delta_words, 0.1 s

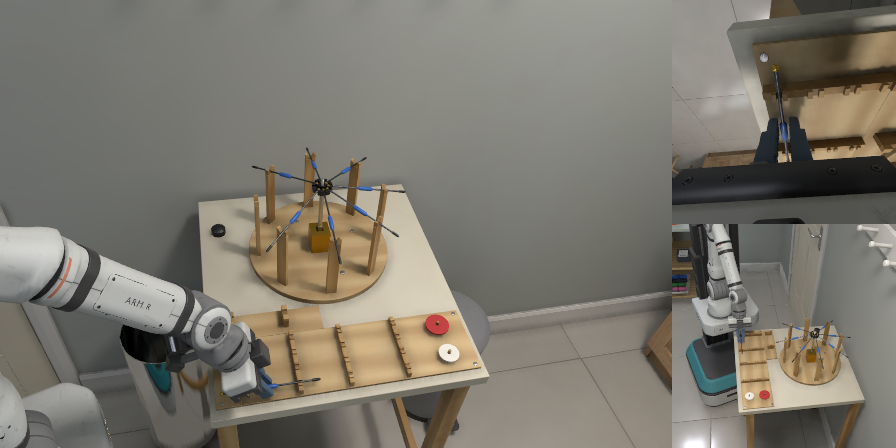R -65 860 502, 38 92 9, -21 -1 98, 12. Camera 880, 4 69 73, 100 -6 0

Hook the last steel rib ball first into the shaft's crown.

R right 0 close 12
